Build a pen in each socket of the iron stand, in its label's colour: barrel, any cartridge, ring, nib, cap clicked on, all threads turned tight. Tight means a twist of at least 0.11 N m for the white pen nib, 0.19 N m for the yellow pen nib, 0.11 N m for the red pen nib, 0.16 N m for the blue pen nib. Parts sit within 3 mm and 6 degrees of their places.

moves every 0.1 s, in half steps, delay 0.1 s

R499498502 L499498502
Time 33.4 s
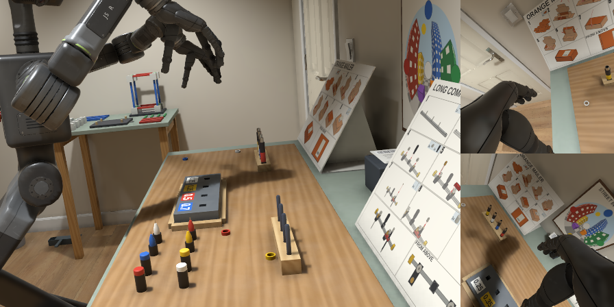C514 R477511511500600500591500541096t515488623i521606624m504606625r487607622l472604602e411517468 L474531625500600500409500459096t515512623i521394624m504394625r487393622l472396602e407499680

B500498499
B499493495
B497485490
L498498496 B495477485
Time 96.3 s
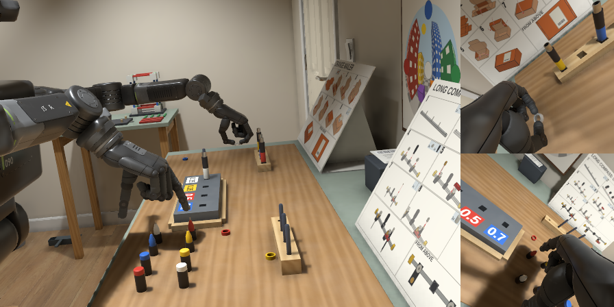C514 R457571452501600500600499500072t515488623i516606623m506544574r490540566l479539560e409519375 L498581611500600500400500500004t517467606i518440607m506456569r490459561l479460555e397535629

L477450407
L473466399
L474478395
L474480395
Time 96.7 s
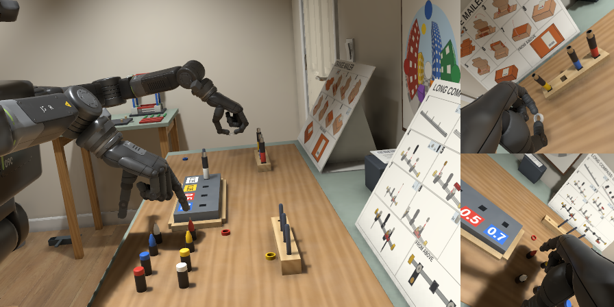C514 R457571451501600500600499500072t515488623i516606623m506544574r490540566l479539560e409519375 L494571595500600500400500500004t517467606i518440607m506456569r490459561l479460555e398532628

L474482395
L473482393e539490477
L473482393
L473482396
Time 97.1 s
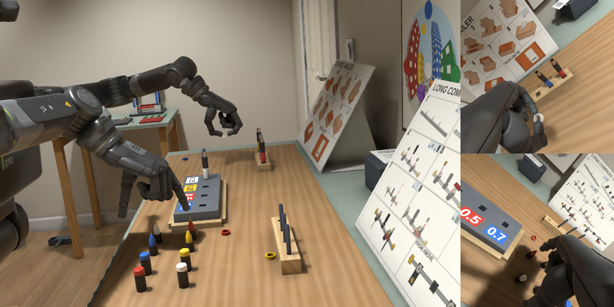C514 R457571451501600500600499500072t515488623i516606623m506544574r490540566l479539560e409519375 L489567573500600500400500500004t517467606i518440607m506456569r490459561l479460555e405531624

L474482395
L474482395
L474482395e558486449
L471482395e559482442
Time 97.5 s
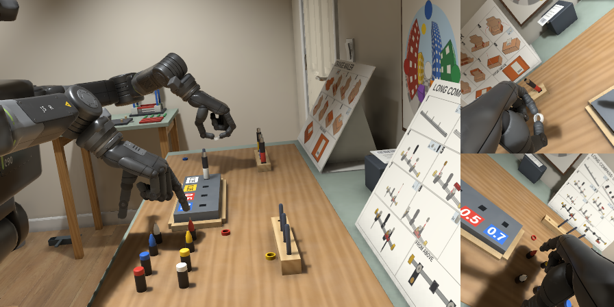C514 R457571451501600500600499500072t515488623i516606623m506544574r490540566l479539560e409519375 L484564552500600500400500500004t517467606i518440607m506456569r490459561l479460555e416530617

L473482396e559484437
L474484402e554488436
L480492420e544492443
L484500443
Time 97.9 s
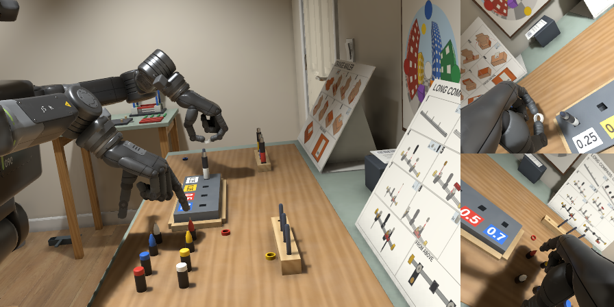C514 R457571451501600500600499500072t515488623i516606623m506544574r490540566l479539560e409519375 L479561531500600500400500500004t517467606i518440607m506456569r490459561l479460555e428527604

L491502473
hold
L499498502
hold
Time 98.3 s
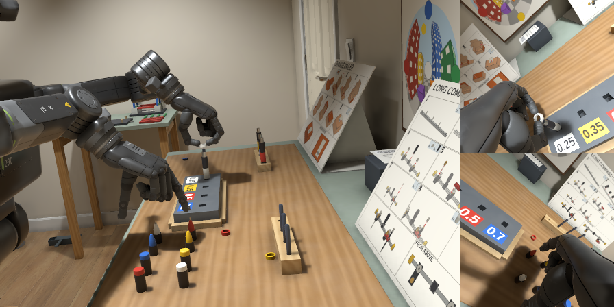C514 R457571451501600500600499500072t515488623i516606623m506544574r490540566l479539560e409519375 L478561523500600500400500500004t517467606i518440607m506456569r490459561l479460555e432526598

hold
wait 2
L497498503
hold
hold
